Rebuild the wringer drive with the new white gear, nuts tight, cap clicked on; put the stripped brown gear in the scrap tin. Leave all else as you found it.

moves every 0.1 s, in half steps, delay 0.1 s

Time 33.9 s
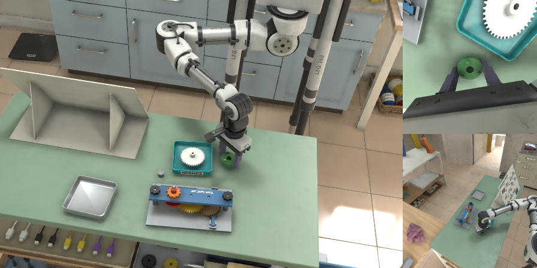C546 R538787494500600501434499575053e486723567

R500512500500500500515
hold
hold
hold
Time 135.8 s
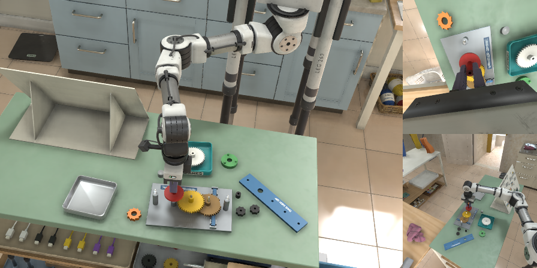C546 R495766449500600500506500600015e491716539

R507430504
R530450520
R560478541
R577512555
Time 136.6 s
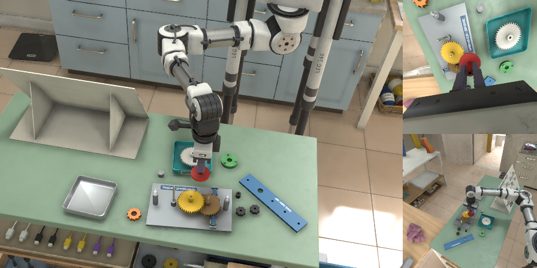C546 R516761464500600500506500600015e488713548

R587562561
R573568550
R553570537
R530558520e502528504
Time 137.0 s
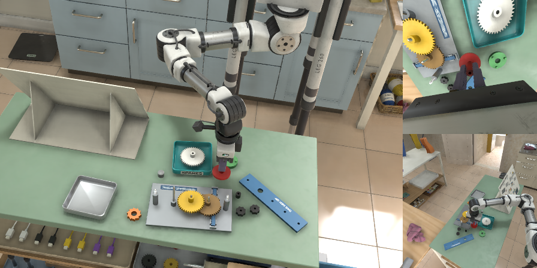C546 R532774475500600500506500600015e487721553

R510538506e502514501
R502522501
R500512500500500500515
hold
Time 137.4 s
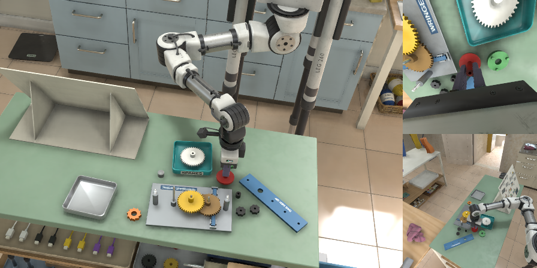C546 R534780477500600500506500600015e487725554

hold
hold
hold
hold
R498500499
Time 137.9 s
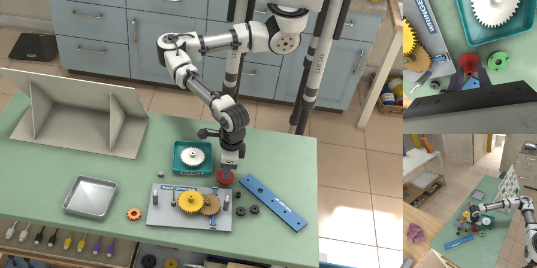C546 R534781477500600500506500600030e488725554

hold
R498500499
R498500499
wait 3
R500472500
R499444497500500500504
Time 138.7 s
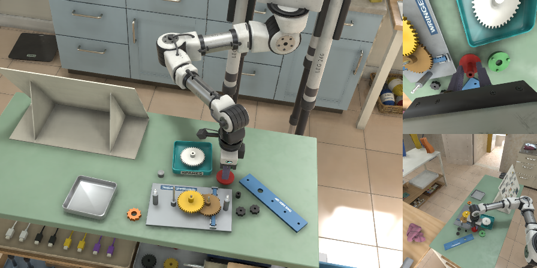C546 R534781477500600500506500600030e488725554

R485436482
R467450465
R448470445e505478471
R438484435e507482467
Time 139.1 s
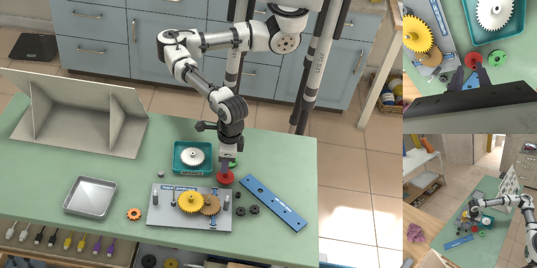C546 R531771473500600500506500600031e487720552

R432492429e509484459
R430492428
R432494429
R436494431
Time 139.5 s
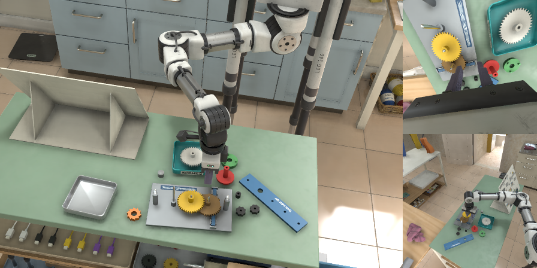C546 R518769460500600501506499600034e489717544

R452512450
R471526470
R486528488
R496518495
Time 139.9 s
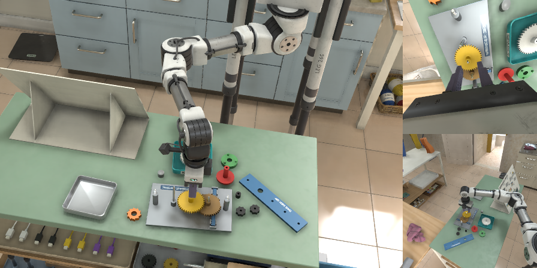C546 R508770449500600501506499600034e492718537

hold
R500504500e500496500
Re499490502
hold
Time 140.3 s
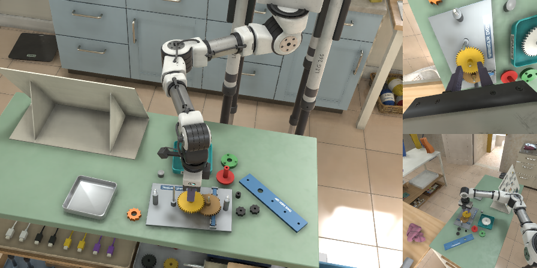C546 R508773449500600501506499600034e492719537

hold
hold
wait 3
R502500501
hold
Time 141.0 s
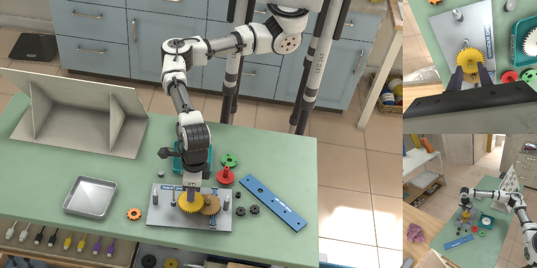C546 R508773449500600501506499600034e492718537

hold
hold
R502512501
R502526501
R502534501
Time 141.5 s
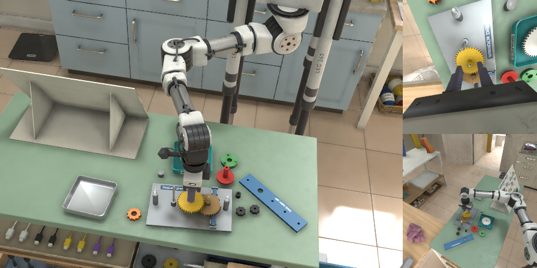C546 R508774449500600500506500600034e492718537

R500532500
R500524500
R500514500
R500506500
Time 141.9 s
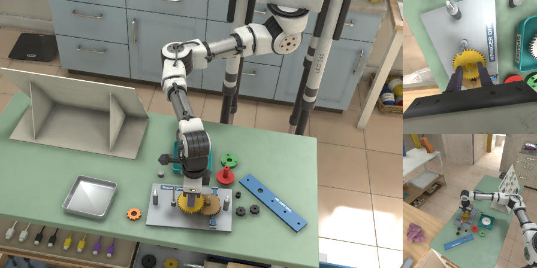C546 R508780449500600501506499600034e492722537

hold
R500500500
R500500500500500500466
hold
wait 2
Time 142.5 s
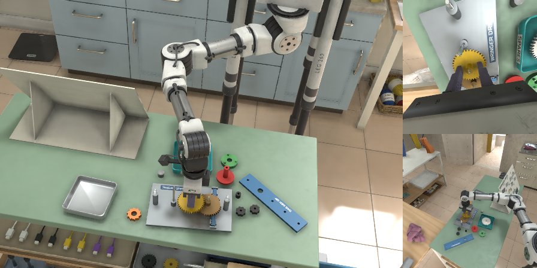C546 R508780449500600500506500600034e492722537

hold
hold
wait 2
R500478500
R500456500
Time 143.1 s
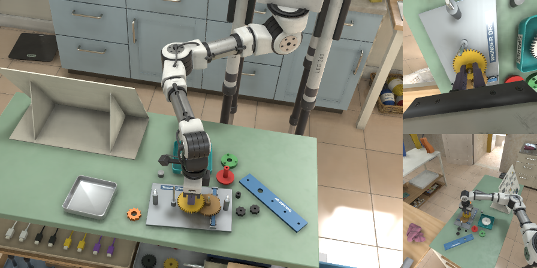C546 R508780449500600500506500600015e492722537

R502434501
R502426501e499460497
R502420501
R507422499
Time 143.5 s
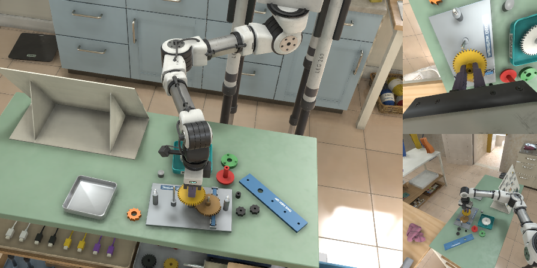C546 R508769449500600500506500600015e492717537

R530444487
R557470473e516480463
R579498462e523492447
R591516457e528500442
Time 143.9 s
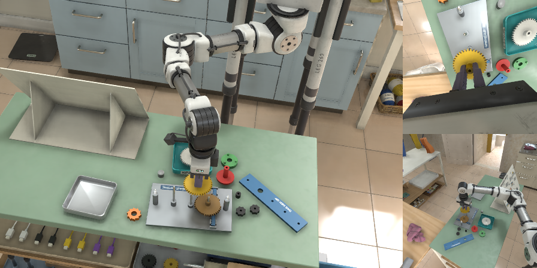C546 R514758447500600501506499600015e493711533

R596528456e532512440
R597532454e537518436
R593536454e537520438
R588550458e539520444
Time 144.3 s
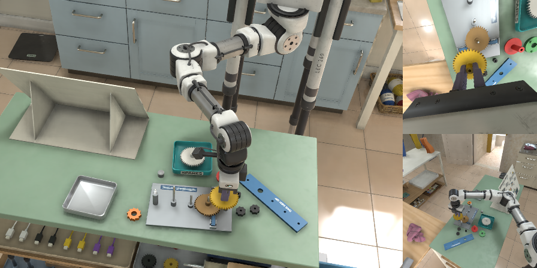C546 R532762438500600501506499600015e500713521

R584560461e540526447
R579560462e543530449
R563566469e536534461
R547566478498500499500e525530475
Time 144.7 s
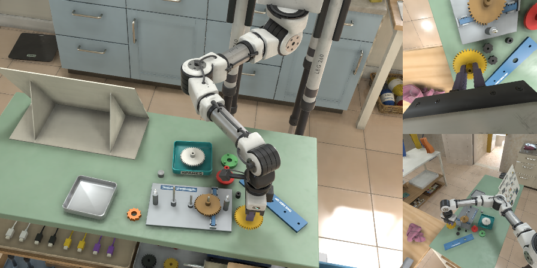C546 R549773430500600501506499600015e509718510

R523558488
R507536495
R500520500
R500510500500500500515
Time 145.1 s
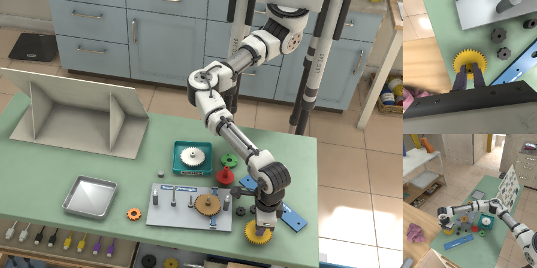C546 R556784427500600501506499600015e512723506

R500504500
hold
hold
hold
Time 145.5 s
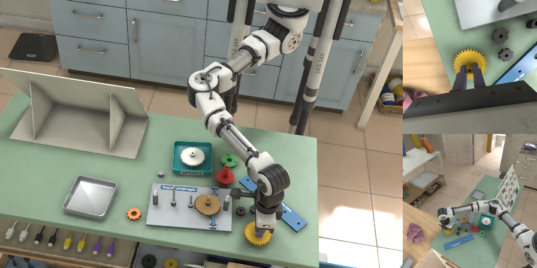C546 R556785427500600501506499600015e512724506

hold
hold
hold
R500478500
R496456502500500500504
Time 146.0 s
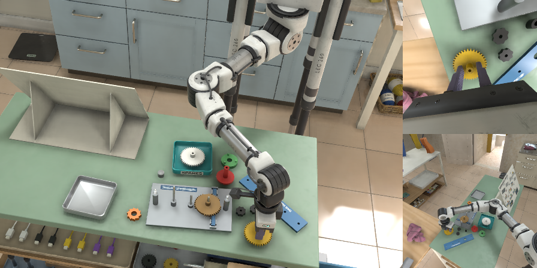C546 R556785428500600501506499600030e512724506

R479440513
R457442526e467466534
R433448540
R421458550
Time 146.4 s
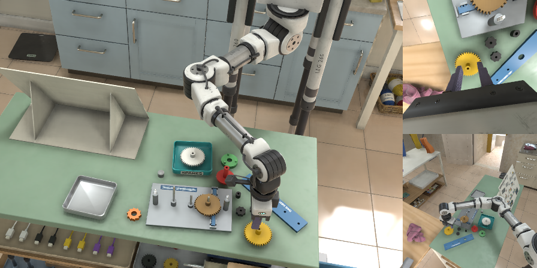C546 R550774431500600500506500600034e509719509

R412468554
R411480555e452490569
R408490556e457490572
R413498552
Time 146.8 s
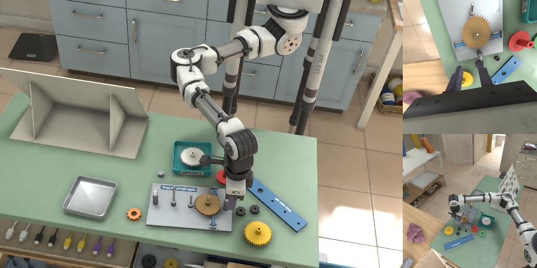C546 R533768441500600500506500600034e499716522

R433516540
R458526525
R482526511
R494516503
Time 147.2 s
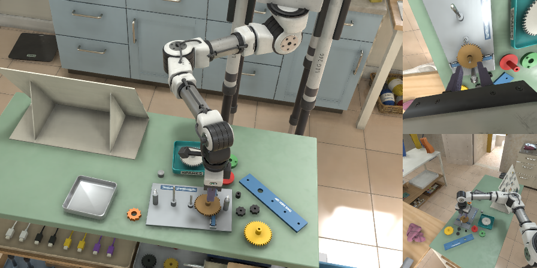C546 R521771448500600500506500600034e493717533

R500508500
hold
hold
hold
R498518499
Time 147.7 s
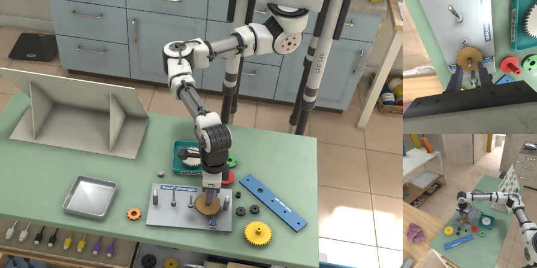C546 R521773448500600501506499600034e493719534

R498536499
R497548501
R498546499
R498532499e501508498
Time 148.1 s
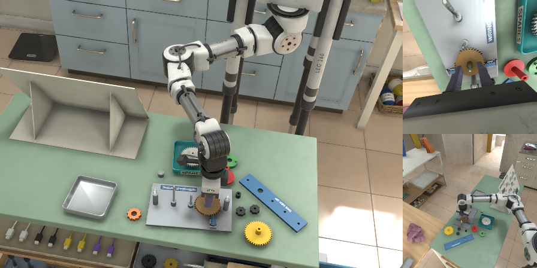C546 R520780448500600501506499600034e493722534

R500518500e500500500
Re500500500
hold
hold
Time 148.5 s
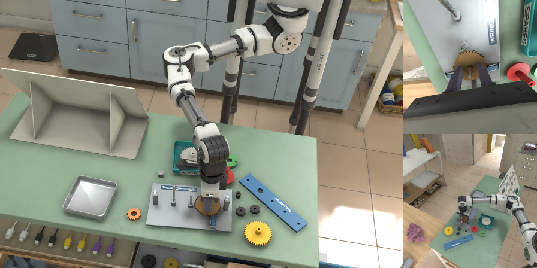C546 R520783448500600501506499600034e493723534

R500500500500498500466
hold
hold
hold
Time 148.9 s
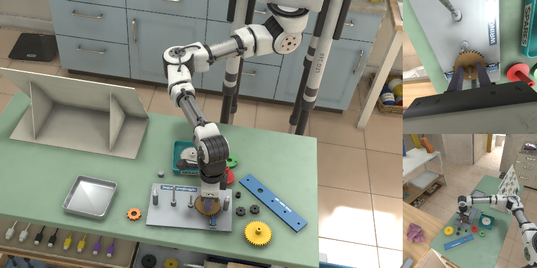C546 R520783448500600500505499600023e493723534

hold
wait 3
R500480500
R500456500
R502428501
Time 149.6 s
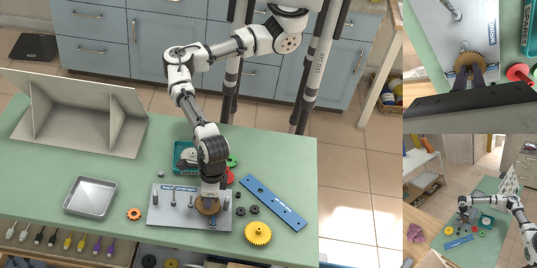C546 R520782448500600501505499600015e493723534

R502414501e498452496
R503406499
R502406501
R502420501
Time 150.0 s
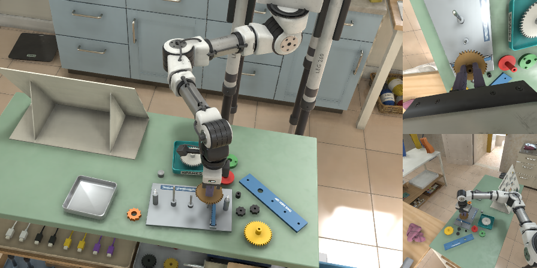C546 R520766448500600500505500600015e493715534

R502440501
R502468501
R500486500
hold
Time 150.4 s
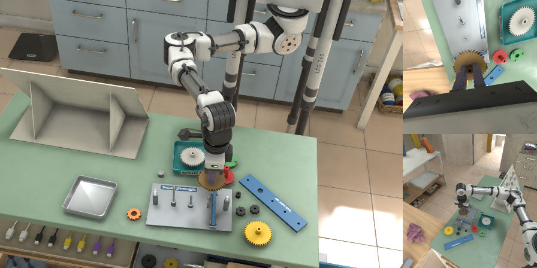C546 R521753448500600500505500600015e494709533

hold
hold
B500498500
B501493500
B503485500
